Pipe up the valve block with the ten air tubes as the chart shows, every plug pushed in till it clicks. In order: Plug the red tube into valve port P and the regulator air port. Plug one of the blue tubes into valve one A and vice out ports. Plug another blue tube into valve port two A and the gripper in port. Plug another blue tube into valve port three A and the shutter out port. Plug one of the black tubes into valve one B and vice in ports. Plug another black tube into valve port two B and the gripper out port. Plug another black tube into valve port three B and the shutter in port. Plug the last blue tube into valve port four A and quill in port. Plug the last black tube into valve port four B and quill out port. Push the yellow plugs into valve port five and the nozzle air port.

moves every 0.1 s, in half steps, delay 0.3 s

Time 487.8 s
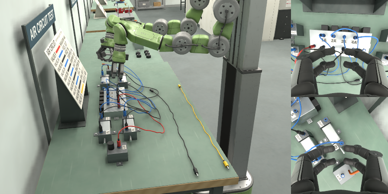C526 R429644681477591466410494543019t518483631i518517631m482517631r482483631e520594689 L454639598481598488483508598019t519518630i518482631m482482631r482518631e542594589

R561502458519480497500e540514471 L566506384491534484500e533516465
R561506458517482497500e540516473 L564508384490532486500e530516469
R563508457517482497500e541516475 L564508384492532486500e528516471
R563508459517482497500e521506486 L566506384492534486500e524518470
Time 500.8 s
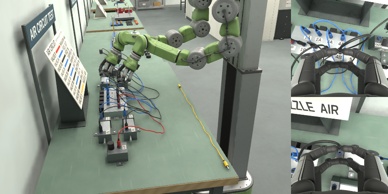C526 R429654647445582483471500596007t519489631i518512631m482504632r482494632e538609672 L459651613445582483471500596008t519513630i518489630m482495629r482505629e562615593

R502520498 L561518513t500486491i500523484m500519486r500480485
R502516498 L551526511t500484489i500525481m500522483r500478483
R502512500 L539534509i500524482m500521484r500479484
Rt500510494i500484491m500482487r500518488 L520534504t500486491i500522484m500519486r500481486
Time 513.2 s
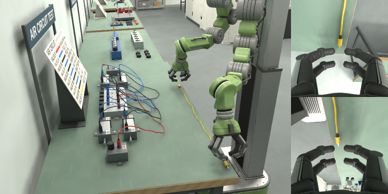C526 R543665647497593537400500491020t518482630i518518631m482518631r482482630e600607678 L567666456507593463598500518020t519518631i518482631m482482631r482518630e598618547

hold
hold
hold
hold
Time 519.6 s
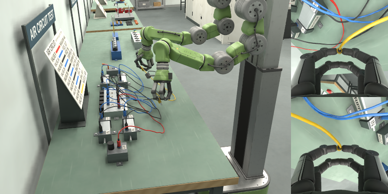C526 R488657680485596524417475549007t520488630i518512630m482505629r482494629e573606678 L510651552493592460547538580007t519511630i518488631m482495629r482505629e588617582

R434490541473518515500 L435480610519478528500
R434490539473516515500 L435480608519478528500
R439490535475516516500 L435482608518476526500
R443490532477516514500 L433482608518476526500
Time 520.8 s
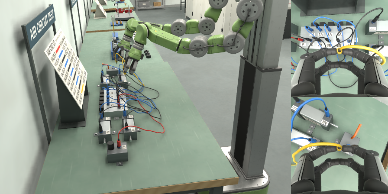C526 R445651703457588480447493584007t519488630i518512630m482505629r482494629e548597697 L466642621456588481483513598007t519511630i518488631m482495629r482505629e564602605

R492494501495504503500t499517488i500474481m500477482r500524482 L502526498
Rt500514491i500478486m500481487r500519487 Lt500483488i500527481m500524481r500476482e502524498
Rt501510494i500483490m500486491r500514491 L502498498502500502500t501486491i500522486m500520486r500481487
R503498496500500502500t501509495i500485492m500487493r500513493 L502498498t501490494i500517490m500515491r500486491
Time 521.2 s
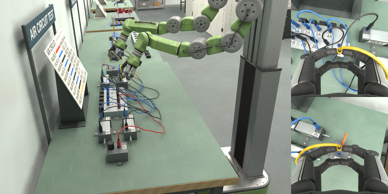C526 R436650708450583474454500589007t519488630i518512630m482505629r482494629e542593702 L461653627447583482471502596007t518511630i518488631m482495630r482505629e566606607

L502500498500500502500t501491495i500515492m500513492r500487493
Rr500513492 Li500515491
Lr500487492
hold
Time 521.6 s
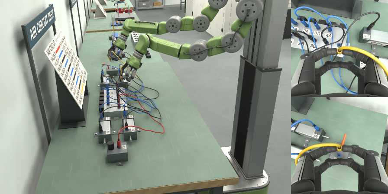C526 R436649708449582474454500589007t519488630i518512631m482505630r482494630e542593702 L461654627446582483471500596007t519512630i518488631m482495630r482505630e566609607

hold
hold
L503498496
R503498494 L503498494
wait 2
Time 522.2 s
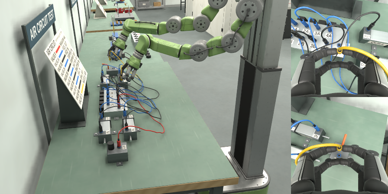C526 R436649708449582473454500589007t519488630i518512631m482505630r482494630e542593702 L461654627445582483471500596007t519512630i518488631m482495630r482505630e567609607

R505496497
hold
hold
R506502499 L503504496
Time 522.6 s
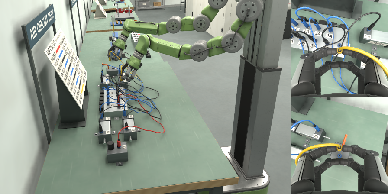C526 R436650707449582473454500589007t519488630i518512631m482505630r482494630e542594701 L461654627445582483471500596007t519512630i518488631m482495630r482505630e567609607

R512508502 L499510494
R519516506 L494516491
R523524508 L486516489
R517526505 L483518491
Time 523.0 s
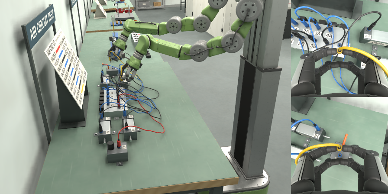C526 R436650707449582473454500589007t519488630i518512631m482505630r482494630e543594701 L461654627445582483471500596007t519512630i518488631m482495630r482505630e567609607

R510522502 L483516493
R506518499 L485512493i500516491m500514491
R504516499 L487504495
R504518499 L491502496
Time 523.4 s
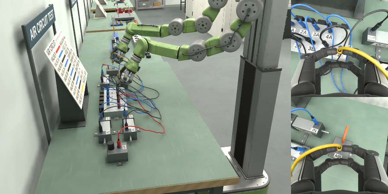C526 R440656709449582473454500589007t519488630i518512631m482505630r482494630e546597702 L458659625445582483471500596007t519512630i518488631m482495630r482505630e564608606

R502516498 L494498497
R502512498 L500502498
R505508497 L502506500
R505506497t499511494i500482490m500485490r500516490 L502510498
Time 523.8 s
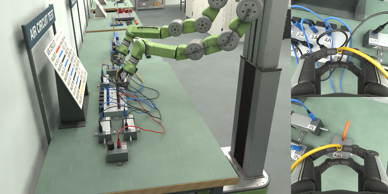C526 R440659709449582473454501589007t519488630i518512631m482505630r482494630e546599702 L454660624445582483471500596007t519512630i518488631m482495630r482505630e561607607

Rt499513492i500479487m500482487r500518487 L502510498
Rt500515491i500477485m500480485r500521485 L502510498
Rt500517489i500475482m500477482r500523482 Lt499489493i500518489m500516489r500485490
Rt500518488i500472480m500475480r500525480 Lt499487492i500521487m500519487r500482488
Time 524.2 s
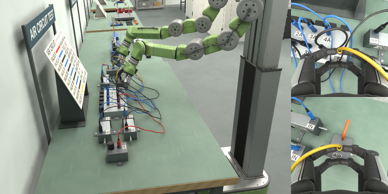C526 R440661709448581473455500589007t518488630i518512631m482505630r482494630e546599702 L454662624445582483471500596007t519512630i518488631m482495630r482505630e561607607

Rt500519486i500471478m500474478r500526478 Lt500485490i500523484m500521484r500479485
Lt500482488i500526480m500524480r500476481
R503510496 L503510496t500481487i500529478m500526478r500474479
R503516496 L503516496
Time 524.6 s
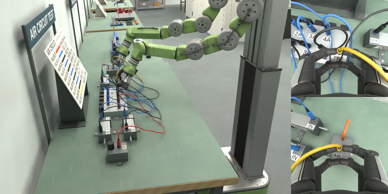C526 R440661709448581473454500589007t518489630i518512631m482504630r482494630e545599702 L454662624445581483471500596007t518512630i518488631m482495630r482505630e561607607

R503520496 L503520496
R503520496 L501522496t500481486
R503522496504500491500 L503524496501500492500
R503524496508500481500 L503526496503500484500
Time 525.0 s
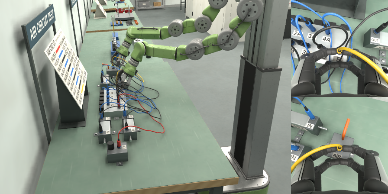C526 R440662709448581473454500589007t519489630i518512631m482504630r482494630e545599702 L454663624444581483471500596007t518511630i518488631m482495630r482505630e561607607

R503526496511500476500 L505526497506500479500
R507528497511500474500 L505528497506500477500
R506520499508500481500 L507524497503500482500
R506522499
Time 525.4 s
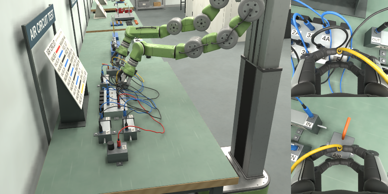C526 R440663709454585476455500589007t519489630i518512631m482504630r482494630e542596702 L454664625449584485471500596007t518511630i518488631m482495630r482505630e558604607

hold
hold
R506514499501500496500t499518488i500472480m500476480r500525480 L507516497500500498500t501482488i500528480m500525480r500476481
R505506497500500498500t499511494i500481489m500486489r500514489 L505508497t500489493i500519488m500514489r500486489
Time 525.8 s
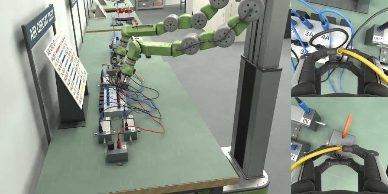C526 R440663709461590480454500589007t519489629i518512630m482504630r482494630e537591702 L454664625455588487471500596007t518511630i518488631m482495630r482505630e554600607

R505502497500500500500t500500499i500496497m500503498r500498498 L503504496t500500499i500504497m500497498r500503498
R504500499t500495501i500504500m500512501r500489500 L502502498t500505501i500496500m500489501r500511501
R504498499t500495501i500505500 L502500498500500500500t500505501i500495500m500487501r500511502
R505494497t500496501i500506501r500492502 L504496499t500505501i500495501m500488502
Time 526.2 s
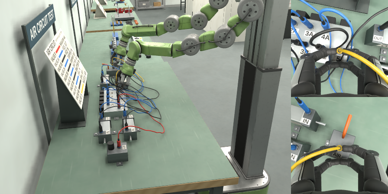C526 R440663709460590480455500589007t518488630i518512630m482505630r482494630e538592701 L454664625455588487471500596008t518512630i518488631m482495630r482505629e555601607

R508484499i500503501 L511486498t500502500m500490502
R514474503t500499500i500501500e500494500 L516474499i500499500e511512498
R519460506t500501500i500499500e510494502 L522458502t500499500m500499501e513512498
R523446506500498500500t500499500i500501500m500502500r500498500e514494503 L524440504500504500500t500501500i500499500m500502500r500502500e506504501
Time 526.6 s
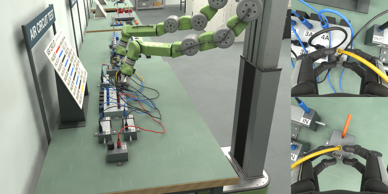C526 R440663709461590480455500589017t518483631i518516630m482515630r482485630e539592701 L454664625455588486471500596017t518517631i518484631m482485629r482515630e555601607

R525422509500492502500t500499500i500501500e506496503 L522414500500514502500t500501500e516498491
R528406513498486502500t500499500r500499500e503500505 L526396491502524502500m500502500r500501500e519498483
R548406525498484502500 L549398478502530502500
R573422534496482501500 L575414469502530502500m500501500
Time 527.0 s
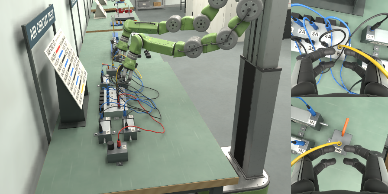C526 R443655711460590480454500589018t518483631i518517631m482517631r482483631e542592701 L457656625455588487472500596019t518517631i518483631m482480631r482517631e559604607

R581434537496482501500 L588436465500528502500
R577442536498484502500 L586452465500524500500
R558462529498488500500 L566470474500518500500
R537480519498492500500 L542484481500512498500
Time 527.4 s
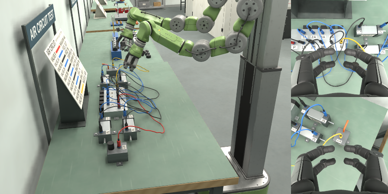C526 R455635717461588473443500582020t518482631i518518631m482518631r482482631e549592704 L470634622450587499494498600020t518518631i518482631m482482631r482518631e568607601

R517492509 L520494489
R504498501498498498500 L505500495500502498500
hold
hold
